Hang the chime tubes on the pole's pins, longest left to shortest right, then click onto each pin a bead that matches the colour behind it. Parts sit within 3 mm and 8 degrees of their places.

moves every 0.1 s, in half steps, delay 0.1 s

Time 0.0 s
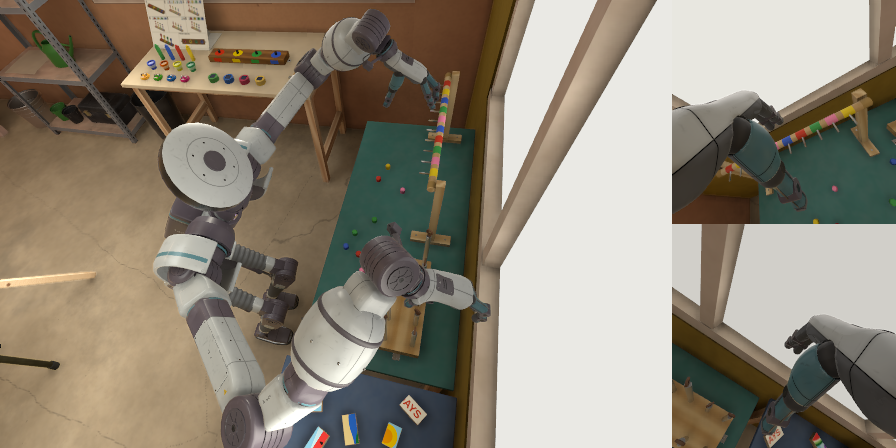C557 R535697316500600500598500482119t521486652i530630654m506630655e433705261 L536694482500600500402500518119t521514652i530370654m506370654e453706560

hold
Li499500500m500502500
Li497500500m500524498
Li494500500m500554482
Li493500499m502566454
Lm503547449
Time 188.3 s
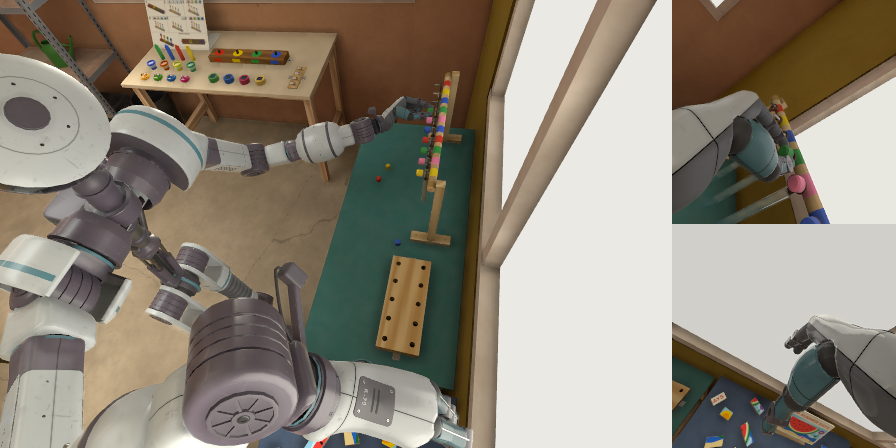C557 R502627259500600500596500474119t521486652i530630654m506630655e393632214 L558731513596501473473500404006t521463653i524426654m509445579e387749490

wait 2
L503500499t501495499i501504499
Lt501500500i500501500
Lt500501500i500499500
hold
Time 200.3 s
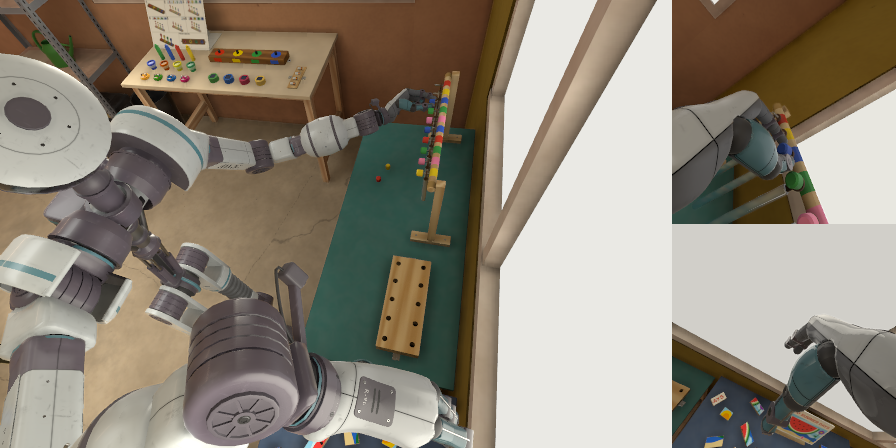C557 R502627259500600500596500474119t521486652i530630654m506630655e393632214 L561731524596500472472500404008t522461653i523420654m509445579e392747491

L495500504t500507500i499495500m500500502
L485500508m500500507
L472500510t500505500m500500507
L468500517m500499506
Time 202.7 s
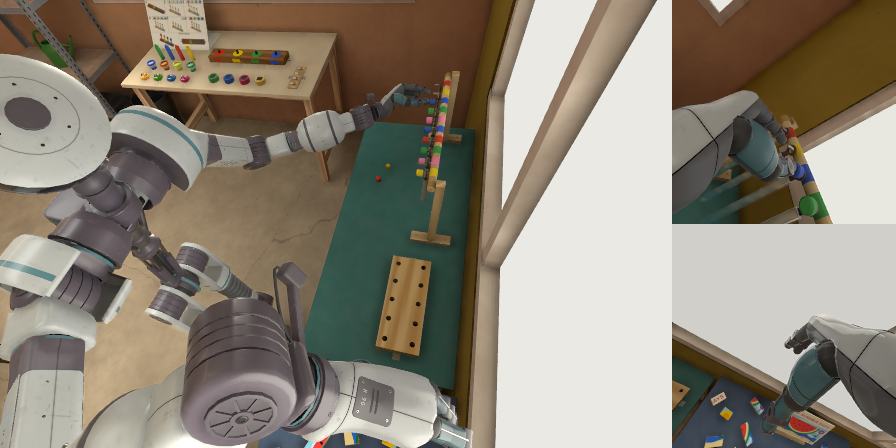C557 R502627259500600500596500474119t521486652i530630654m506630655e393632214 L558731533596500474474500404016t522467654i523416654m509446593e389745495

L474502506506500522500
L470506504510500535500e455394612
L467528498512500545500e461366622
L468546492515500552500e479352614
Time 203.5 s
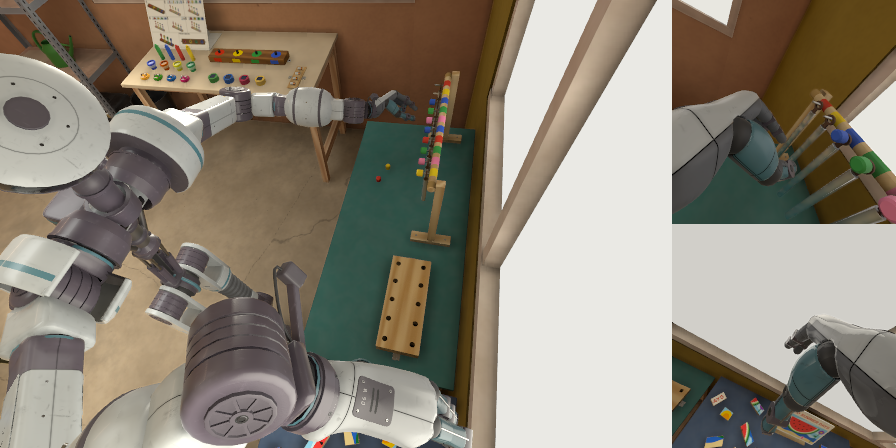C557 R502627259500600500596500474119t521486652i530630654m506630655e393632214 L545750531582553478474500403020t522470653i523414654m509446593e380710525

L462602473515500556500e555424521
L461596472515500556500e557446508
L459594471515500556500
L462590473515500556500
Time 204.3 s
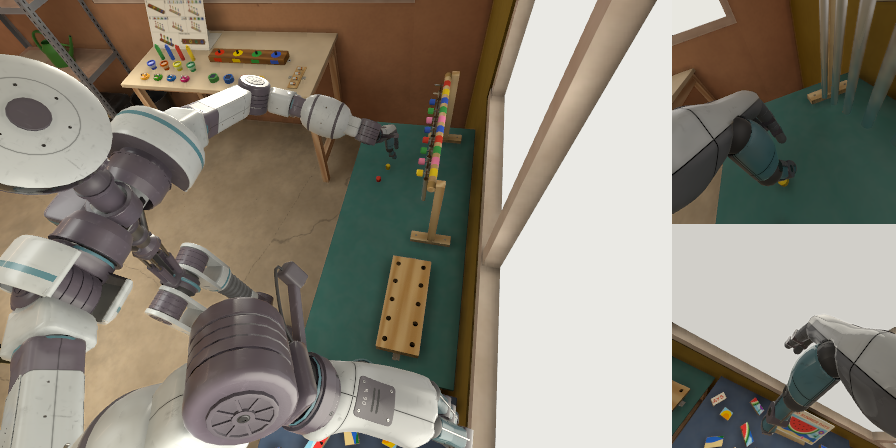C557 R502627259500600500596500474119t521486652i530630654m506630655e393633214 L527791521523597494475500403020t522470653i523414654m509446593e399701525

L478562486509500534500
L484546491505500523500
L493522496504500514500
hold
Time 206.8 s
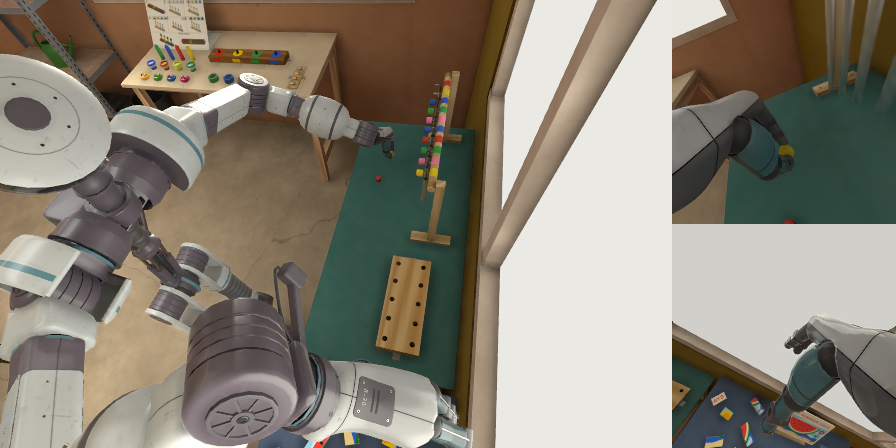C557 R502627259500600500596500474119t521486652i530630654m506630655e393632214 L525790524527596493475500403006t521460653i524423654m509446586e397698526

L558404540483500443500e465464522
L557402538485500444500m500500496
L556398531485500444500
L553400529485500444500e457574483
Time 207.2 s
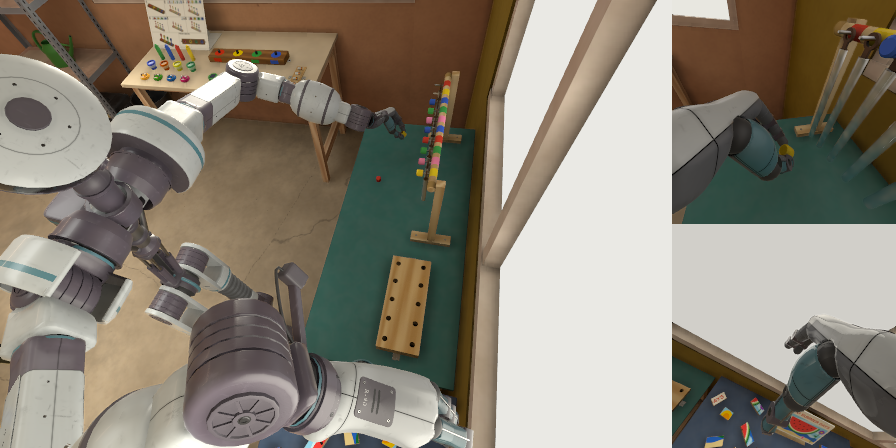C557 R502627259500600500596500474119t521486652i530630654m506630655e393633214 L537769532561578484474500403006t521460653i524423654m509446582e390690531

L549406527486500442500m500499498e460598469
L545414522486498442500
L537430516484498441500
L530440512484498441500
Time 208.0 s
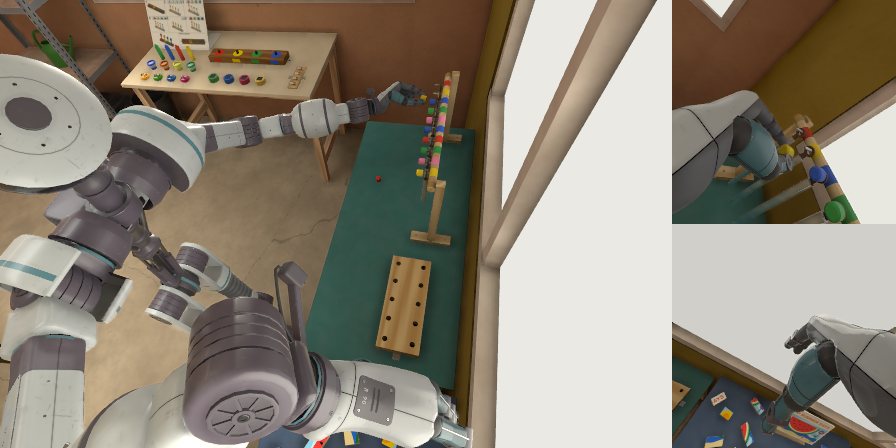C557 R502627259500600500596500474119t521486652i530630654m506630655e393633214 L555735538596513474474500404006t521460653i524423654m509445579e384734507

L517488498497498485500
hold
L500502500
hold
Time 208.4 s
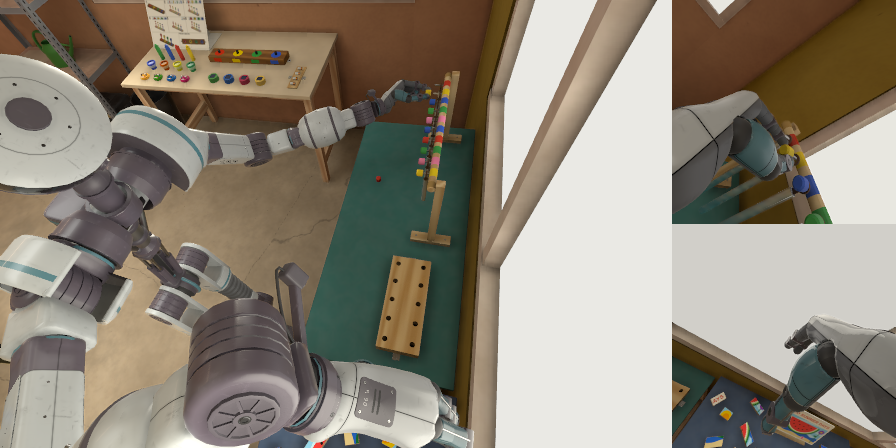C557 R502627258500600500596500474119t521486652i530630654m506630655e393632214 L559731538597500474474500403006t521460653i524423654m509445579e391743497

L500500500498500499500
hold
hold
L508502498500498500500
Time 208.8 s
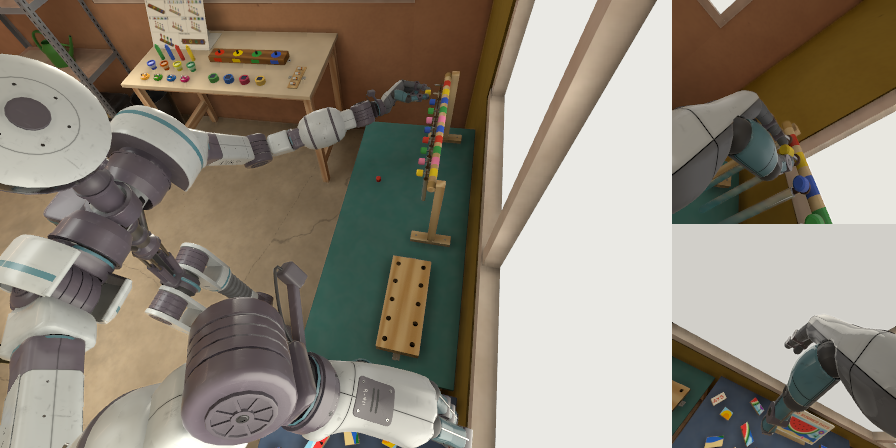C557 R502627259500600500596500474119t521486652i530630654m506630655e393632214 L558731538597500474474500403006t521460653i524423654m509445579e391744496

L516502495
L519502494
L519502494
L518502496
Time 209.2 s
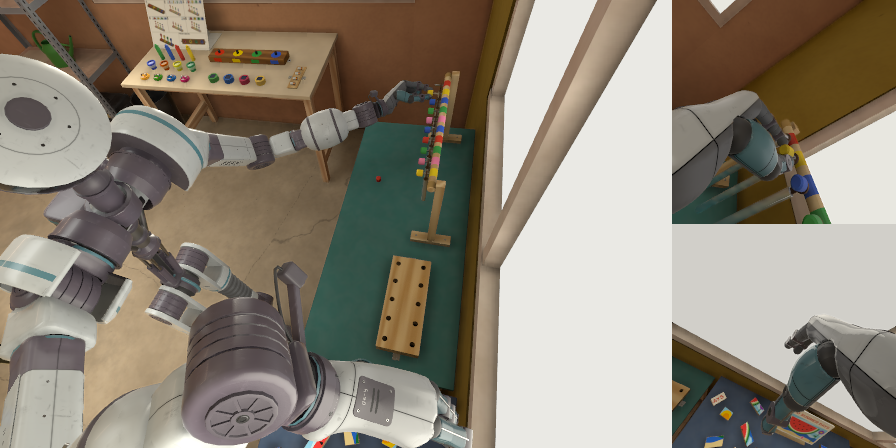C557 R502627259500600500596500474119t521486652i530630654m506630655e393632214 L561731537597499475475500403006t521460653i524423654m509445579e394744494

L516500495
hold
L503502499t502491498
hold
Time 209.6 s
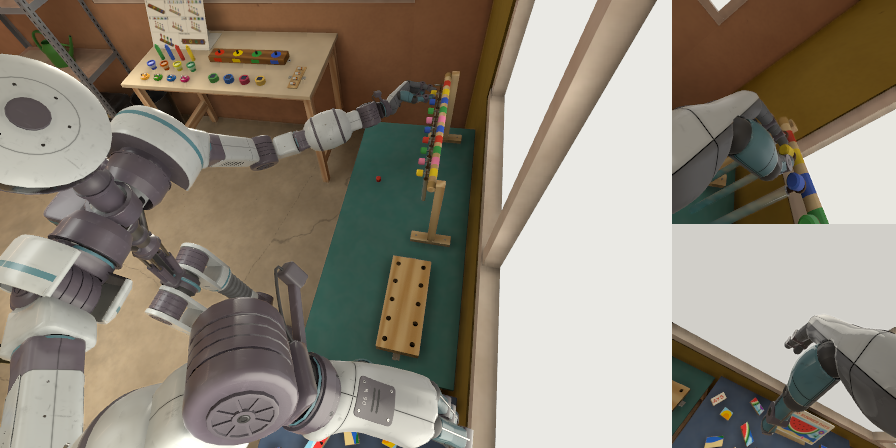C557 R502627259500600500596500474119t521486652i530630654m506630655e393632214 L564731537597499475475500403006t521460652i524423654m509445579e396744493

hold
hold
L503500499t501496499i501504499
L504500500t499500500i500501500
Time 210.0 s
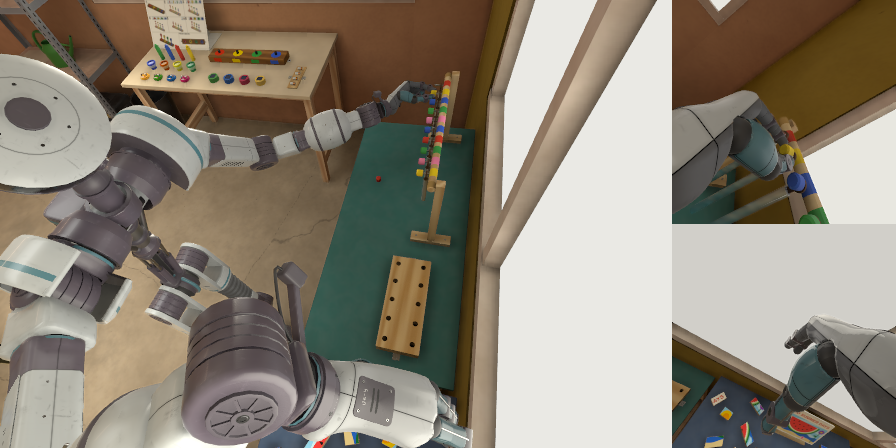C557 R502627259500600500596500474119t521486652i530630654m506630655e393633214 L564731537597499475475500403006t522460653i524423654m509445579e396744493

Lt500501500i500499500
hold
L501502498t500501500i500499500
Lt500501500i500498500
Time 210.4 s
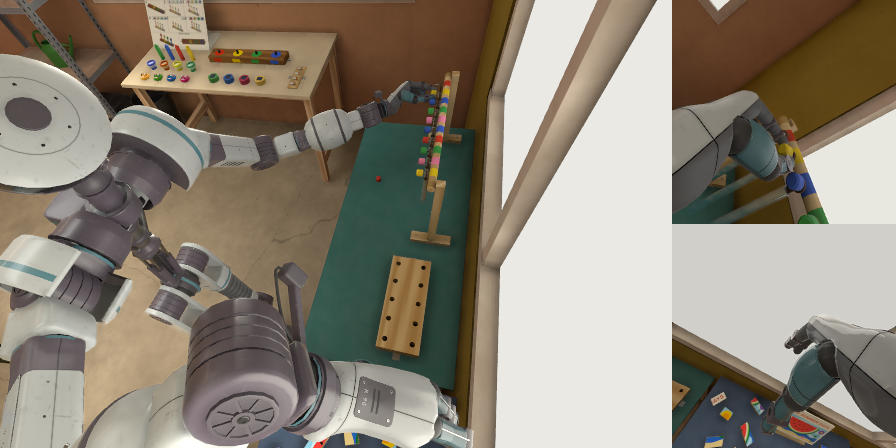C557 R502627259500600500596500474119t521486652i530630654m506630655e393632214 L564731537597500475475500403008t521462653i524422654m509445579e397744493

L499500502t500504500i499496500
L494500506t500504500m500500501
L482500508t500504500i499497500m500501507
L468500512t500503500i500498500m500502509
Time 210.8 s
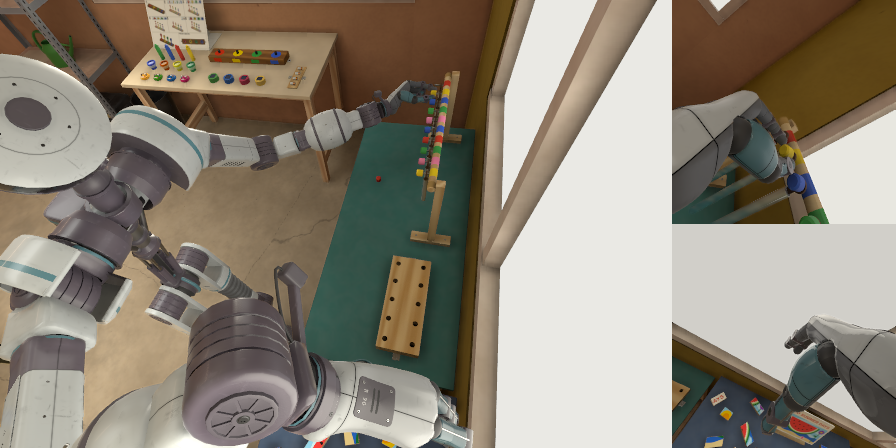C557 R502627259500600500596500474119t521486652i530630654m506630655e393632214 L564732537597500475475500403014t521465653i523418655m509445579e397744493

L471500525i500498500m500501509
L484498534500502500500m500500506
L503500536m500499504
L516500529m500500503
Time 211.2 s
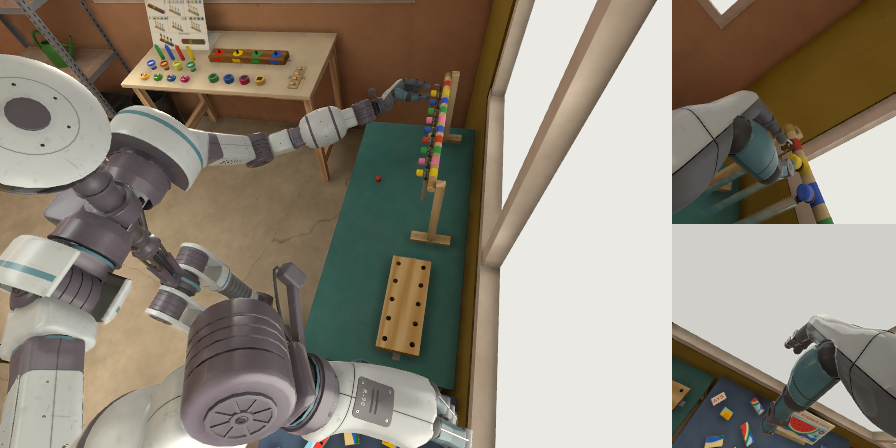C557 R502627259500600500596500474119t521486652i530630654m506630655e393633214 L559731542597500475475500403016t521468653i523416655m509446590e392743496

L523502512m500500502
L522500501
L524500493
L530502491502500501500
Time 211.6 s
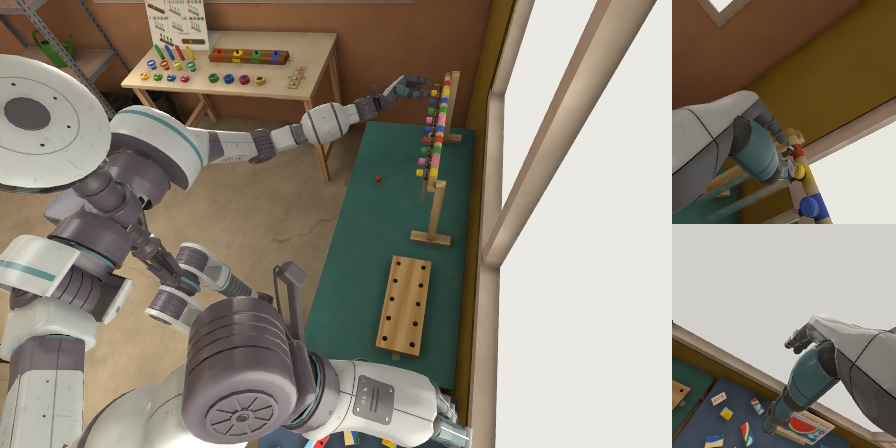C557 R502627259500600500597500474119t521486652i530630654m506630655e393633214 L561731545597499474474500403018t521469653i523416655m509446592e395741498

hold
L524502493t501498501
L509504496
L496502500
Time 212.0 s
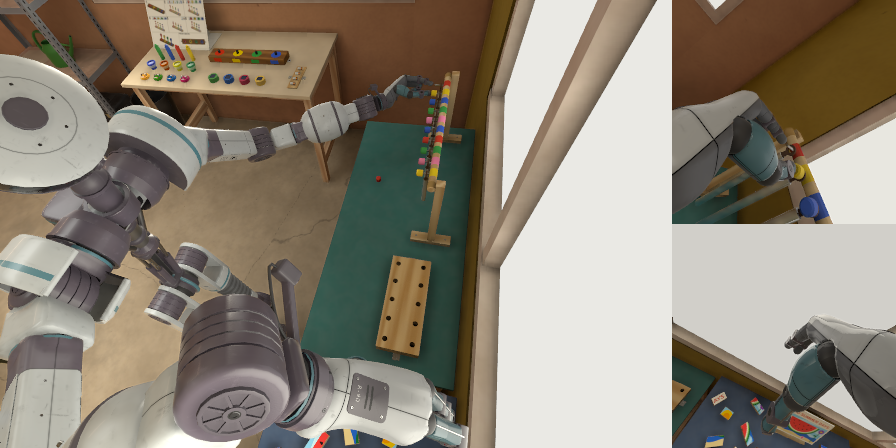C557 R501626259501600500597499474119t521486652i530630654m506630655e393632214 L561731545596499472472500404018t521469653i523416655m509446592e396739499

L496502500t501498501e490506497
L498500499e497506496
hold
hold
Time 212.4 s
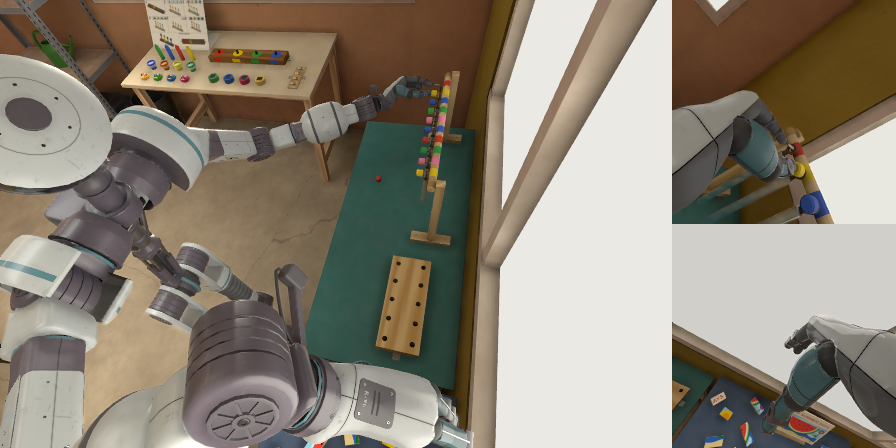C557 R502627258500600500596500474119t521486652i530630654m506630655e393633214 L561732545596500473473500404016t522467654i523416655m509446592e394739500

Lt500501499
L493502501501498503500t500503499i499498500
L475504505501498507500
L456512501502498517500
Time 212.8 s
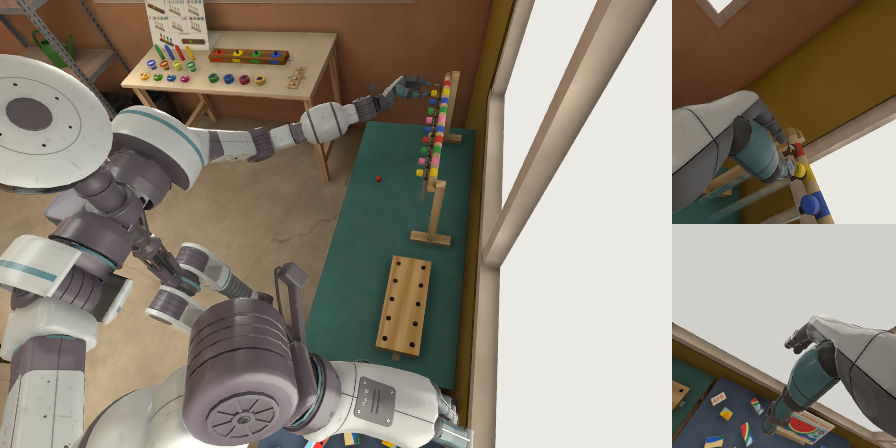C557 R502627258500600500596500474119t521486652i530630654m506630655e393633214 L560732545597501474474500403018t521469653i522415655m509446592e393740499

L444528490506498531500
L441546475508496543500e427402597
L444564460509496550500e446386596
L450574450509496555500
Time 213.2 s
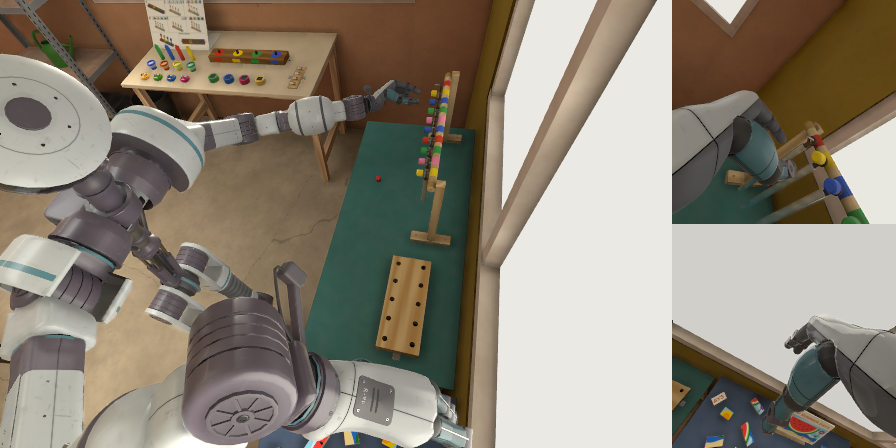C557 R502627259500600500596500474119t521486652i530630654m506630655e393633214 L548740543595523477477498403020t521470653i522414655m509446592e380729513

L453584445510498558500
L453582440510498558500e513398555
L452580437510496558500e527408542
L448584437510496558500e546422529
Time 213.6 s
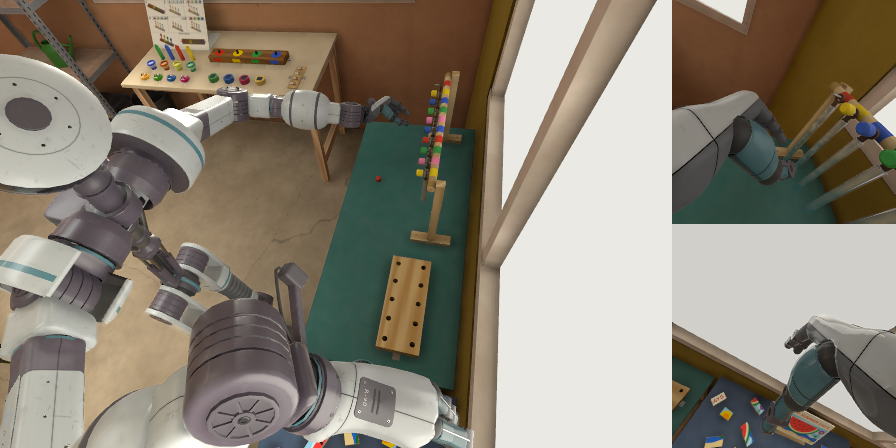C557 R502627258500600500596500474119t521486652i530630654m506630655e393632214 L538757532580558482481496402020t521470653i522414655m509446592e377710526

L449582436511496556500e555440516
L447586435510496558500e562462504
L451586435510496558500
L450588437510496558500
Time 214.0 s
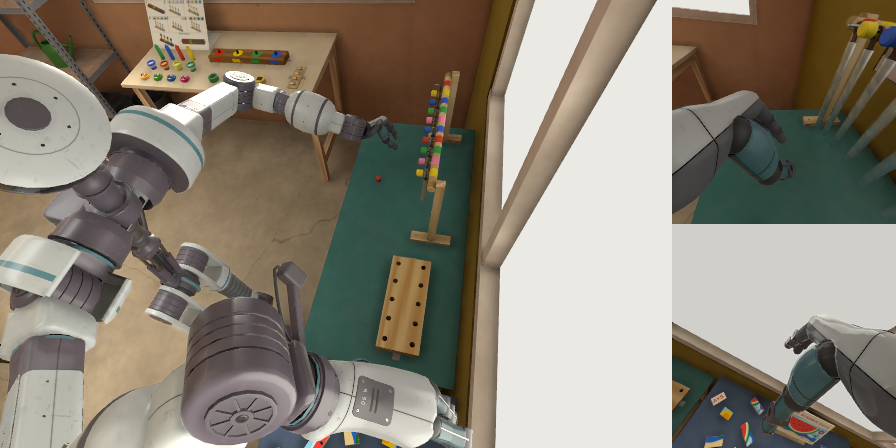C557 R502627259500600500596500474119t521486652i530630654m506630655e393632214 L526775519554584490486497401020t521470653i522414655m509446592e386699529

L451590439510496558500
L454588443509496555500
L461582449509496550500
L470568459507498542500
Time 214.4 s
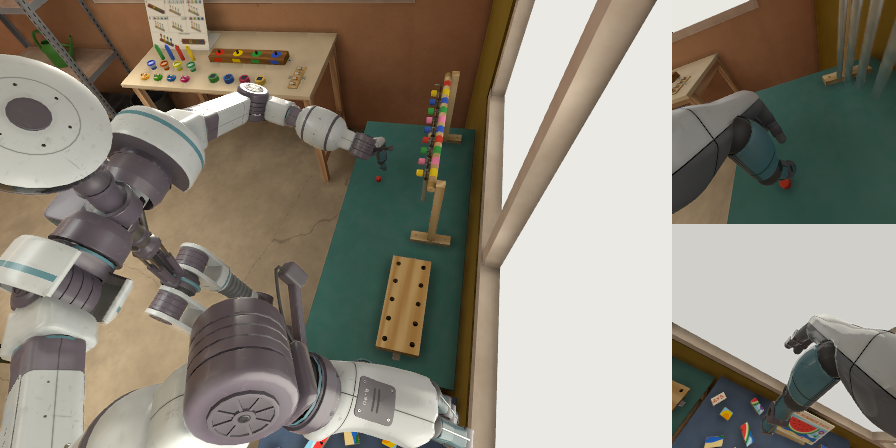C557 R502627259500600500596500474119t521486652i530630654m506630655e393633214 L515794508519598497490499401020t521470653i522414655m509446592e396708523

L481550472505498532500
L490530485503498520500
L495514493
hold
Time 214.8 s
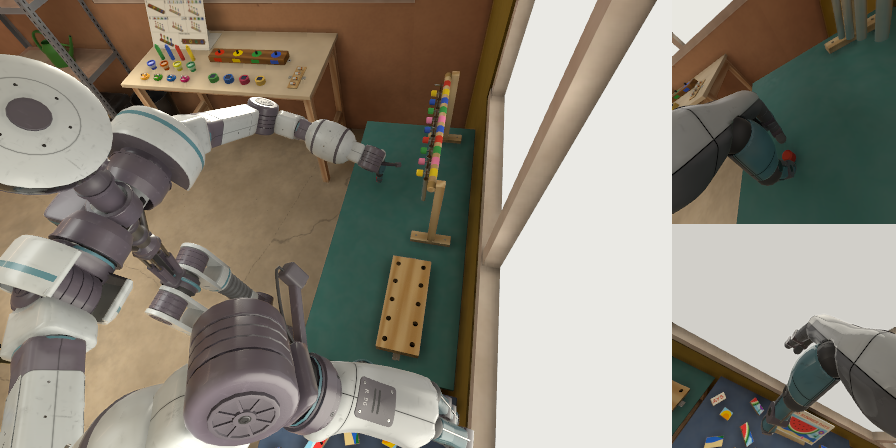C557 R502627258500600500596500474119t521486652i530630654m506630655e393633214 L510803503500600500492500400020t521470653i522414655m509446592e403718514

hold
hold
L496512503t500498500i500501500
L493524505t500495500i501505500
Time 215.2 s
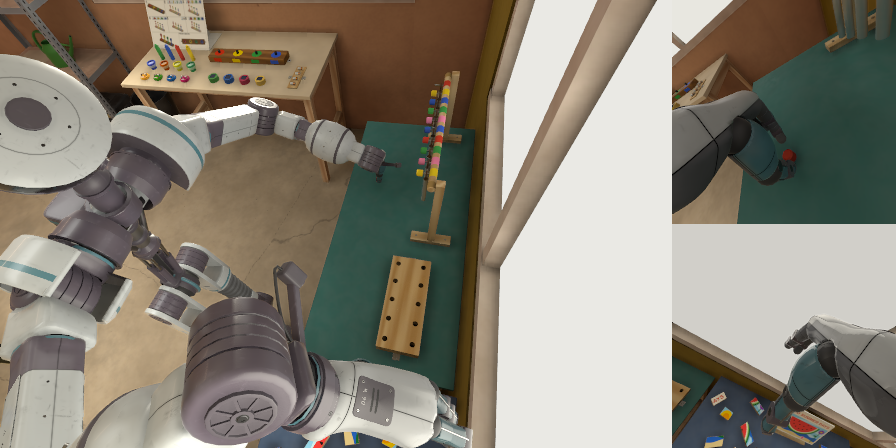C557 R502627259500600500596500474119t521486652i530630654m506630655e393633214 L510803503500600500492500400020t521470653i522414655m509446592e403718514

L491530504
L496524503t500496500i500505500
L499514502t500496500i500504500
L500506500i500504500
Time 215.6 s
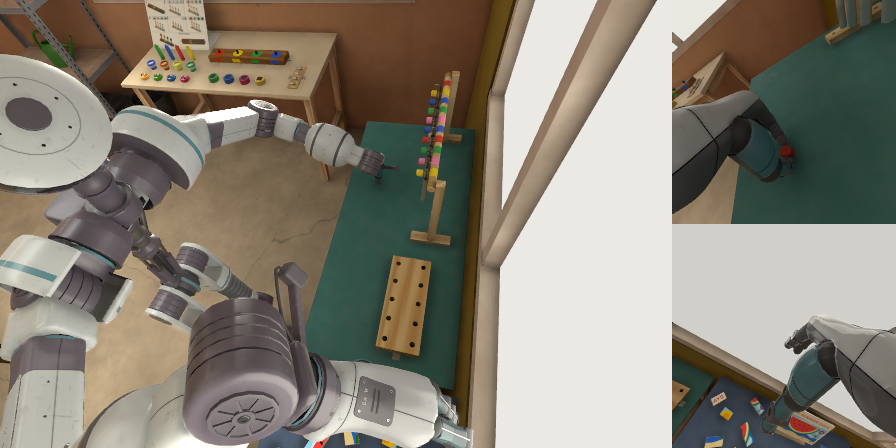C557 R502627259500600500596500474119t521486652i530630654m506630655e393633214 L509808504500600500492500400012t522465653i523419655m509446592e402720513

Lt500496500i501505500
Lt500496500i501505500
Lt499500500i500501500
L500498500t500496499i500504499m500500499
